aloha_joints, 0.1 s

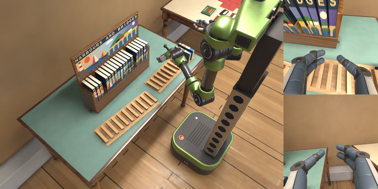R joints 56 -4 89 90 -96 -5, 499 -440 236, 100 -1 0, -1 -100 0, 29, tips 0 -24 146, 12 23 147, -12 22 147. L joints -27 -10 115 17 -54 99, 521 31 189, 70 10 -71, 7 -99 -8, 30, tips 0 24 145, 12 -22 146, -12 -23 146. Torso joints 717. Base. Camera -188 1138 1480, 37 -46 -80, -78 -63 0
[-0.471, -0.173, 2.001, 0.298, -0.935, 1.727, 0.23, 0.000, 0.024, 0.145, 0.012, -0.022, 0.146, -0.012, -0.023, 0.146, 0.979, -0.074, 1.559, 1.567, -1.672, -0.084, 0.23, 0.000, -0.024, 0.146, 0.012, 0.023, 0.147, -0.012, 0.022, 0.147, 0.717, 0.000, 0.000, 0.000]

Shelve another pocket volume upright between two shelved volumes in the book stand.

[-0.631, -0.034, 1.904, 0.199, -1.034, 1.962, 0.24, 0.000, 0.024, 0.146, 0.012, -0.023, 0.147, -0.012, -0.023, 0.146, 0.980, -0.074, 1.559, 1.567, -1.673, -0.085, 0.23, 0.000, -0.024, 0.146, 0.012, 0.023, 0.147, -0.012, 0.023, 0.147, 0.717, 0.000, 0.000, 0.000]
